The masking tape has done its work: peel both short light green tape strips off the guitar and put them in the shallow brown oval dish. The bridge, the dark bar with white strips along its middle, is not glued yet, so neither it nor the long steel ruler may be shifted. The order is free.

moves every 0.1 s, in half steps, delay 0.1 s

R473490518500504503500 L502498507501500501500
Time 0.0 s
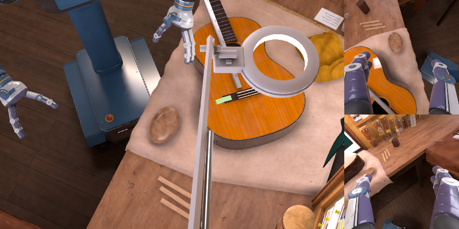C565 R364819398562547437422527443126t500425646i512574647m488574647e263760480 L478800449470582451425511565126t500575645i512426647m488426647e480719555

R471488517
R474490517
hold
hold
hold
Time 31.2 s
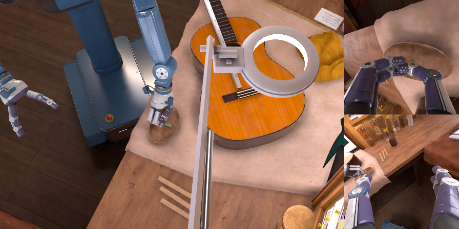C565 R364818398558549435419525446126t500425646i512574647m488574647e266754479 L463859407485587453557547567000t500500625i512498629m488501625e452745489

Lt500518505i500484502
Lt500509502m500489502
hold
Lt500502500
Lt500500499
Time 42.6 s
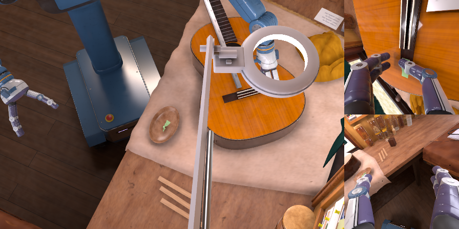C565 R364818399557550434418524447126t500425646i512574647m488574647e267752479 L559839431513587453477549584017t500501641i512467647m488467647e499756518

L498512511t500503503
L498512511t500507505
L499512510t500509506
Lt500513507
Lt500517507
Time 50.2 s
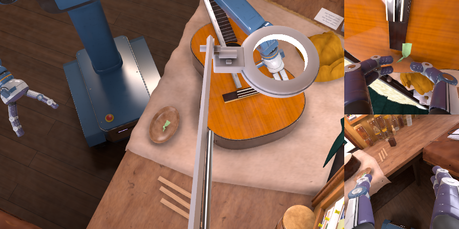C565 R364818399557550434418524447126t500425646i512574647m488574647e267752479 L569839439530595489471520594032t500525630i512476631m488476631e494764506

L484516521
hold
hold
hold
Lt500495500i500505500m500505500
hold
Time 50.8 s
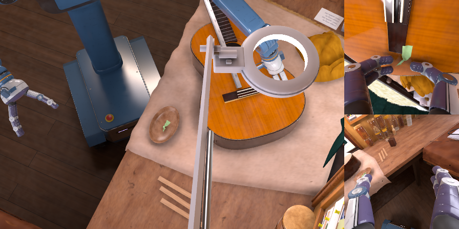C565 R364818399557550434418524447126t500425646i512574647m488574647e267752479 L569841438530595489471520594031t500525630i512476631m488476631e494766506

Lt500495500i500505500m500505500
Lt500497500i500505500m500505500
Lt500498500i500505500m500505500
Lt500498500i500505500m500505500
Lt500497500i500505500m500505500
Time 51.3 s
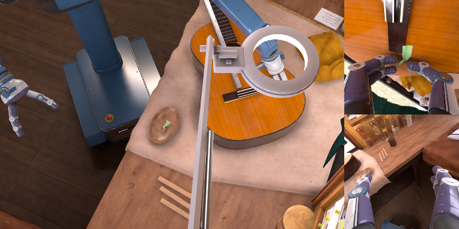C565 R364818399557550434418524447126t500425646i512574647m488574647e267752479 L569841438530595489471520594018t500519630i512484631m488484631e494766506

Lt500496500i500505500m500505500
Lt500496500i500505500m500505500
Lt500496500i500505500m500505500
Lt500496500i500505500m500505500
Lt500496500i500505500m500505500
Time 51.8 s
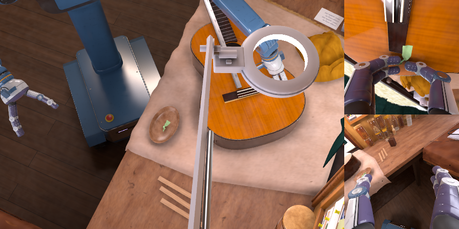C565 R364818398557550434418524447126t500425646i512574647m488574647e267752479 L569841438530595489471520594006t500514630i512491631m488491631e494766506

Lt500495500i500505500m500505500
Lt500495500i500505500m500505500
Lt500495500i500505500m500506500
Lt500495500i500505500
Lt500495499i500504499
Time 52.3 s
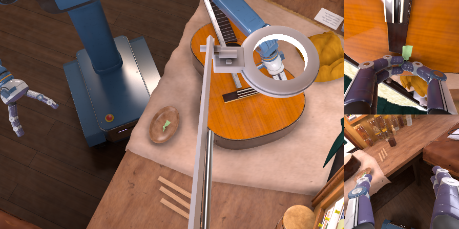C565 R364818398557550434418524447126t500425646i512574647m488574647e267752479 L569841438530595489471520594000t500508630i512496632m488498631e494766506

Lt500494499i500502499m500502499
Lt500496497i500504497m500504497
Lt500491493i500509494m500508494
Lt500487489i500514491m500512492
L484506526t500486488i500515490m500513491
L484504529t500486489i500514491
L486500533m500510493
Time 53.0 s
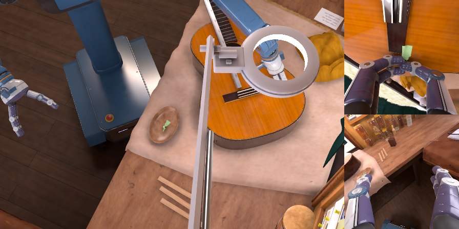C565 R364818398557550434418524447126t500425646i512574647m488574647e267752479 L569841438530595489471520594000t500505630i512497631m488501630e494766506

L488496535
L489490533
L489484530
L486478528
L484474526
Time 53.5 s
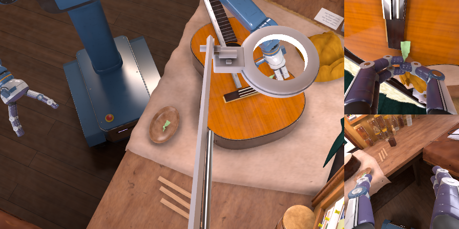C565 R364818399557550434418524447126t500425646i512574647m488574647e267752479 L570836441531595489471520594000t500505630i512497631m488501630e495762509

L486478525
L486492522
hold
hold
hold
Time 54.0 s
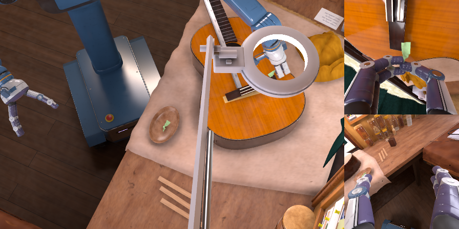C565 R364818399557550434418524447126t500425646i512574647m488574647e267752479 L570832442530595489471520594000t500505630i512497631m488501630e495759510

hold
hold
hold
hold
hold
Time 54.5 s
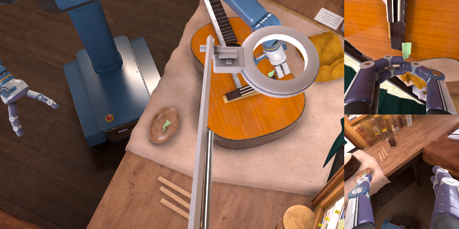C565 R364818399557550434418524447126t500425646i512574647m488574647e267752479 L570832442530595489471520594000t500505630i512497631m488501630e495759510

hold
hold
hold
hold
hold
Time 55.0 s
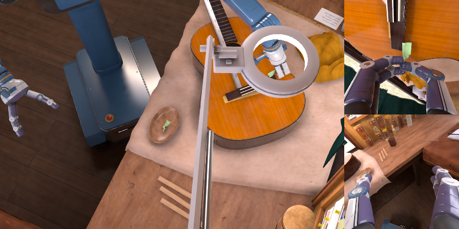C565 R364818399557550434418524447126t500425646i512574647m488574647e267752479 L570832442530595489471520594000t500505630i512497631m488501630e495759510

hold
hold
hold
hold
hold
hold
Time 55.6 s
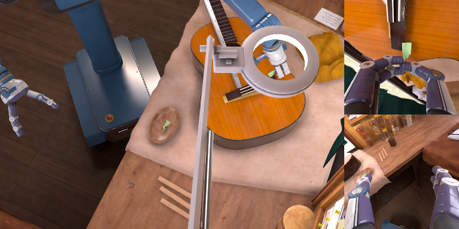C565 R364818398557550434418524447126t500425646i512574647m488574647e267752479 L570832442530595489471520594000t500505630i512497631m488501630e495759510

hold
hold
hold
hold
hold
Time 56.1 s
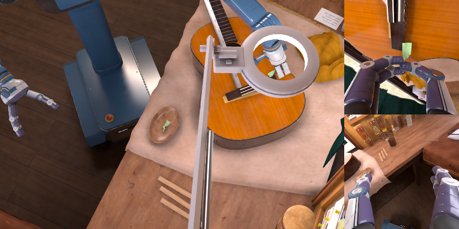C565 R364818398557550434418524447126t500425646i512574647m488574647e267752479 L570832442530595489471520594000t500505630i512497631m488501630e495759510

hold
hold
hold
hold
hold
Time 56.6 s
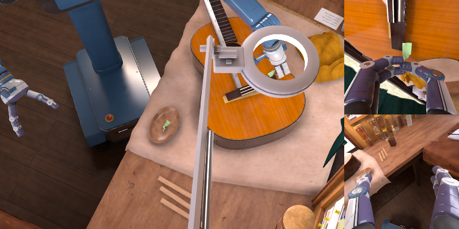C565 R364818398557550434418524447126t500425646i512574647m488574647e267752479 L570832442530595489471520594000t500505630i512497631m488501630e495759510

hold
hold
hold
hold
hold
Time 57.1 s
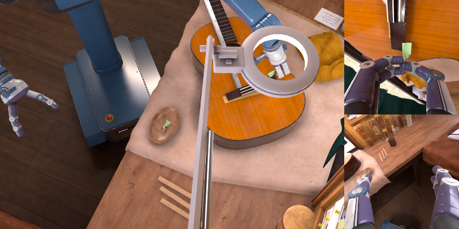C565 R364818398557550434418524447126t500425646i512574647m488574647e267752479 L570832442530595489471520594000t500505630i512497631m488501630e495759510

hold
hold
hold
hold
hold
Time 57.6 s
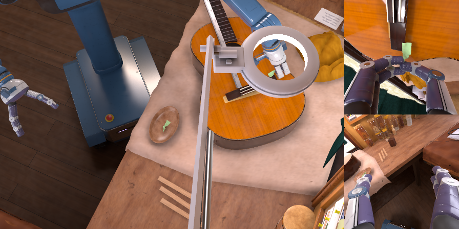C565 R364818398557550434418524447126t500425646i512574647m488574647e267752479 L570832442530595489471520594000t500505630i512497631m488501630e495759510

hold
hold
hold
hold
hold
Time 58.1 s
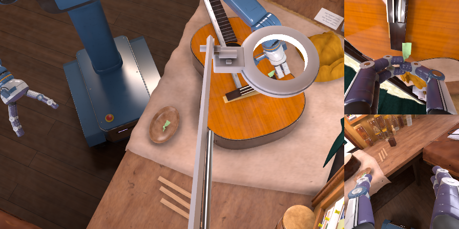C565 R364818398557550434418524447126t500425646i512574647m488574647e267752479 L570832442530595489471520594000t500505630i512497631m488501630e495759510

hold
hold
hold
hold
hold
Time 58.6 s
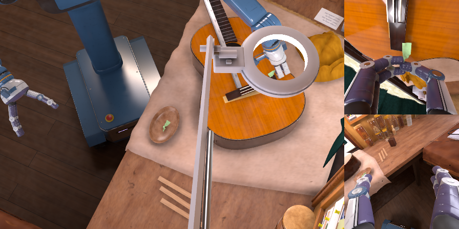C565 R364818398557550434418524447126t500425646i512574647m488574647e267752479 L570832442530595489471520594000t500505630i512497631m488501630e495759510

hold
hold
hold
hold
hold
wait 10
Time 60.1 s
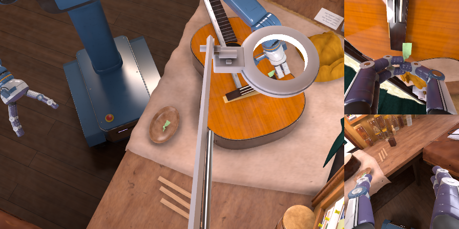C565 R364818398557550434418524447126t500425646i512574647m488574647e267752479 L570832442530595489471520594000t500505630i512497631m488502630e495759510

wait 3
L485508516
L482510514
L481514512
L479516511
L479518511
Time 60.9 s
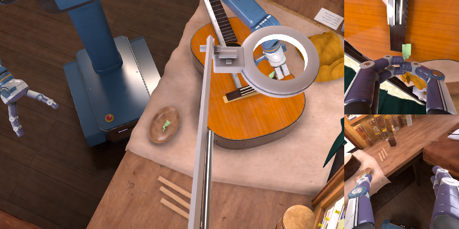C565 R364818398557550434418524447126t500425646i512574647m488574647e267752479 L569833441530595489471520594000t500505630i512497631m488502630e495760509

L481520512
L481520515
L481518518
hold
hold
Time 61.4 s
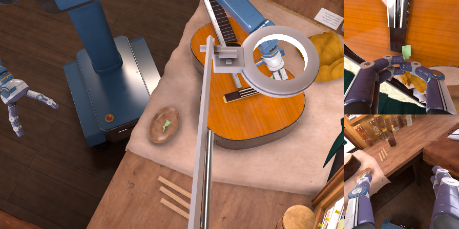C565 R364818398557550434418524447126t500425646i512574647m488574647e267752479 L568836439530595489471520594000t500505630i512497631m488502630e494762507

L486508522
hold
hold
hold
hold
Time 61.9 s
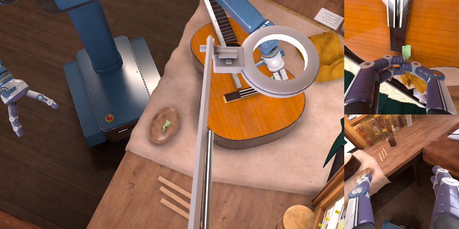C565 R364818398557550434418524447126t500425646i512574647m488574647e267752479 L569836439530595489471520594000t500505630i512497631m488502630e494762507

hold
hold
hold
hold
hold
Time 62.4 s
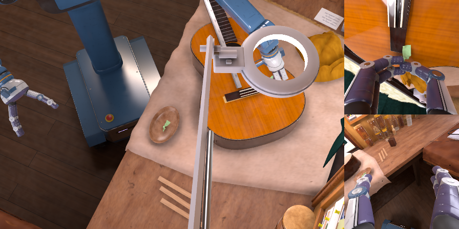C565 R364818399557550434418524447126t500425646i512574647m488574647e267752479 L569836439531595489471520594000t500505630i512497631m488502630e494762507

hold
hold
hold
hold
hold
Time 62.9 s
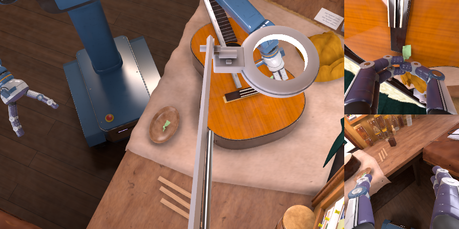C565 R364818399557550434418524447126t500425646i512574647m488574647e267752479 L569836439531595489471520594000t500505630i512497631m488502630e494762507

hold
hold
hold
hold
hold
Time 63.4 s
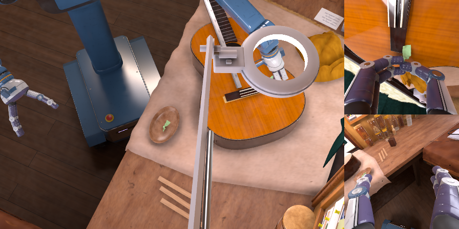C565 R364818398557550434418524447126t500425646i512574647m488574647e267752479 L569836439531595489471520594000t500505630i512497631m488502630e494762507

hold
L481508524
L480508522
L478508521
L477510520
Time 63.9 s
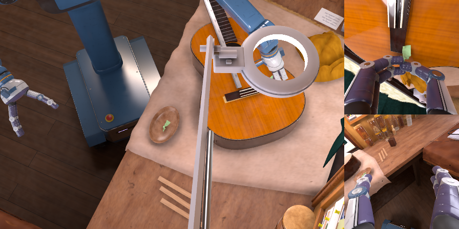C565 R364818398557550434418524447126t500425646i512574647m488574647e267752479 L568836439531595489471520594000t500505630i512497631m488502630e494762507

L475508518
L475508518
L477508520
hold
hold
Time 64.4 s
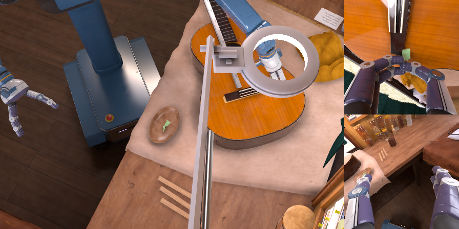C565 R364818398557550434418524447126t500425646i512574647m488574647e267752479 L566836438531595489471520594000t500505630i512497631m488502630e493760507

hold
hold
L484508521
hold
hold
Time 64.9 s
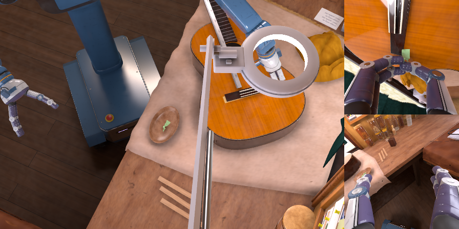C565 R364818398557550434418524447126t500425646i512574647m488574647e267752479 L566836438531595489471520594000t500505630i512497631m488502630e493760507

hold
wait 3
L481508518
L477506514
L472506513
L469508513
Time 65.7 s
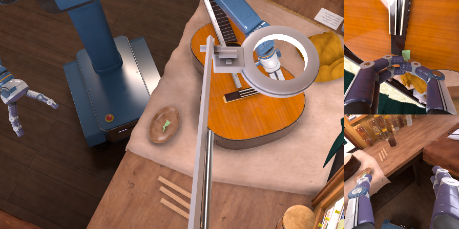C565 R364818399557550434418524447126t500425646i512574647m488574647e267752479 L565836437531595489471520594000t500505630i512497631m488502630e493759507

L472508513
L472508513501500501500
L474510514
L474512514
L477512514
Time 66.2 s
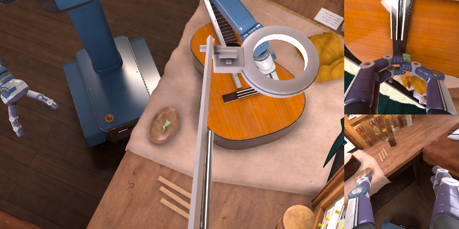C565 R364818398557550434418524447126t500425646i512574647m488574647e267752479 L561836436531595489472521594000t500505630i512497631m488502630e491756507

L478510512
hold
hold
hold
hold
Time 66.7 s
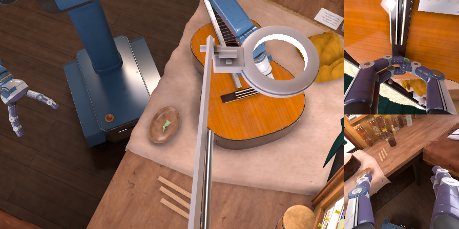C565 R364818398557550434418524447126t500425646i512574647m488574647e267752479 L558837435530595489471520594000t500505630i512497631m488502630e491755507

L491504516501498499500
hold
hold
L494502516
hold
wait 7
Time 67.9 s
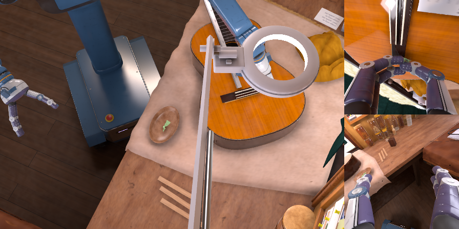C565 R364818399557550434418524447126t500425646i512574647m488574647e267752479 L558837435531594489471520594000t500505629i512497631m488502630e490755507

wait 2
L500500518
L507500522
L513502525501500501500
L514506526
L514510529
L511516529
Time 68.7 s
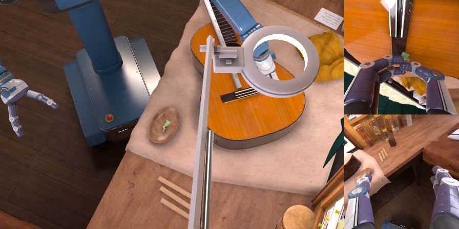C565 R364818399557550434418524447126t500425646i512574647m488574647e267752479 L562837436531594489472521594000t500505629i512497631m488502630e492757507

L509518529504498501500
L506518527
L500520527
L497518527501500501500
hold
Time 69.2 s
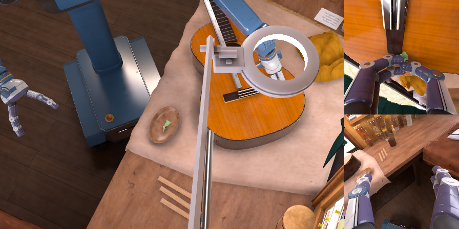C565 R364818398557550434418524447126t500425646i512574647m488574647e267752479 L567840439531595490471520594000t500505629i512497631m488502630e494762507

L490512523
hold
hold
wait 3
L484510521
hold
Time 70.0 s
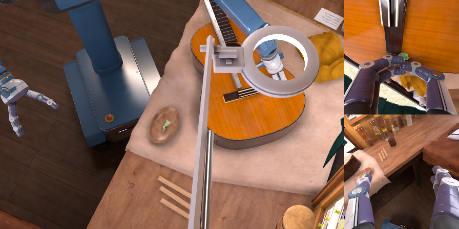C565 R364818399557550434418524447126t500425646i512574647m488574647e267752479 L568841439531595489472520594000t500505629i512497631m488502630e495764507

hold
hold
hold
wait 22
L484506523
L486502525
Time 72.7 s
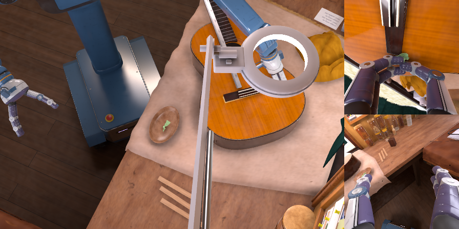C565 R364818399557550434418524447126t500425646i512574647m488574647e267752479 L568841439531595489472520594000t500505629i512497631m488502630e494764507

L487498526
L486492528
L484488526
L483486525
L484494523
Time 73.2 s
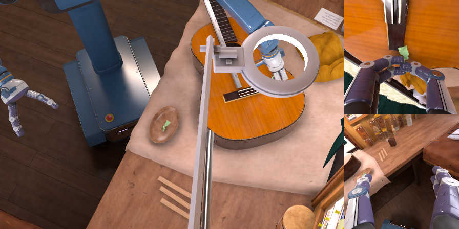C565 R364818398557550434418524447126t500425646i512574647m488574647e267752479 L569838440531595489472520594000t500505629i512497631m488502630e495762508

hold
hold
hold
L474490517501506501500
L461470510503516500500
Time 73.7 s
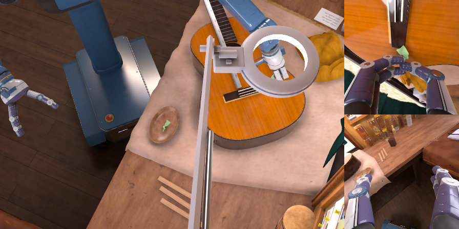C565 R364818398557550434418524447126t500425646i512574647m488574647e267752479 L569836440530595489472520594000t500505629i512497631m488502630e495761508

L439456499501522499500
L413458486501526499500
L399468481503524500500
L396478478504520501500
L397482474503518500500
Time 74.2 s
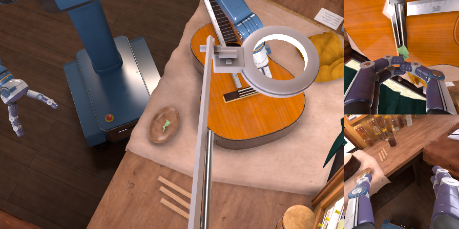C565 R364818399557549434418524447126t500425646i512574647m488574647e267752479 L553826435529594483491520598000t500505629i512497631m488502630e489745512

L397484471503518500500
L395486473501518501500
L395488473500518500500
L395492470500518500500
L395496470501518501500
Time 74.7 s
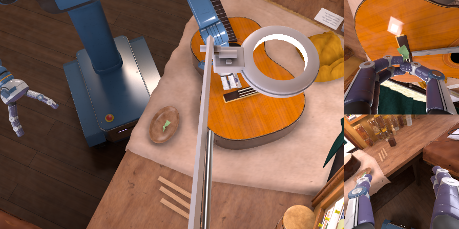C565 R364818398557550434418524448126t500425646i512574647m488574647e267752479 L525822426527594480509519598000t500505629i512497631m488502630e475734509

L392500467501520501500
L392502467501522501500
L394508466500522503500
L395512467500524503500
L394520468501526501500
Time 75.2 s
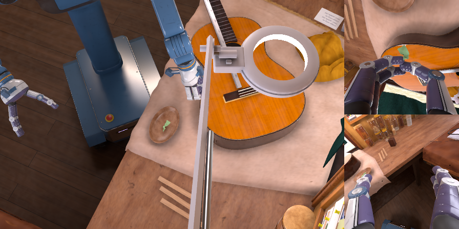C565 R364818398557550434418524448126t500425646i512574647m488574647e267752479 L497823416524594477526517595000t500505629i512497631m488502630e456730503

L396530468501528501500
L402548471500530503500
L415564474500528503500
L435584482500518503500
L454598488
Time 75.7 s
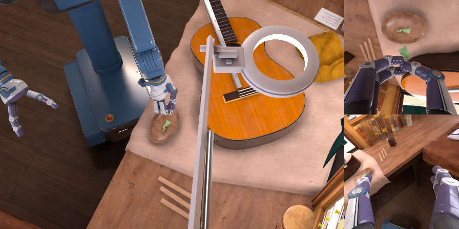C565 R364818399557550434418524448126t500425646i512574647m488574647e267752479 L472833408518595474548515586000t500505629i512497631m488502630e440734495

L474600496
L486596501
L493580505
L496554504
L496526504
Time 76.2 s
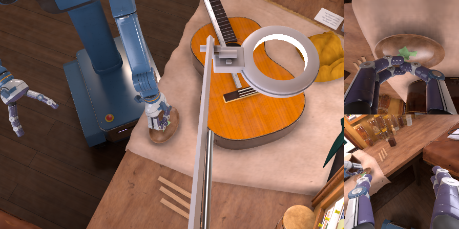C565 R364818398557550434418524448126t500425646i512574647m488574647e267752479 L466859406516595473550515585000t500505629i512497631m488502630e439748485

L496508504
hold
hold
hold
hold
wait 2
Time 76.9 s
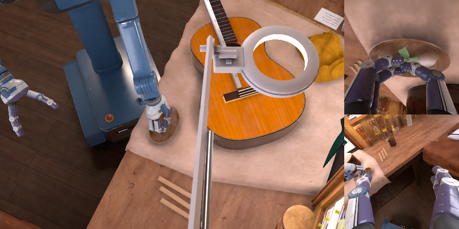C565 R364818398557550434418524447126t500425646i512574647m488574647e267752479 L466862406516595473550515585000t500505629i512497631m488502630e440751484

L494496503
hold
L497496503
hold
L496498504t500489491i500511492m500506494
Lt500501497i500499497m500494499
Lt500514501i500486499m500481502
L496498504t500519501i500480500m500477502
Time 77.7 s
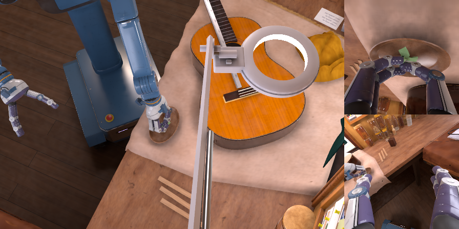C565 R364818398557550434418524447126t500425646i512574647m488574647e267752479 L466862406516595473550515585000t500505629i512497631m488500629e440751484

Lt500519502i500479500
Li500488500m500488500
Lt500504500i500495500
hold
L496496504
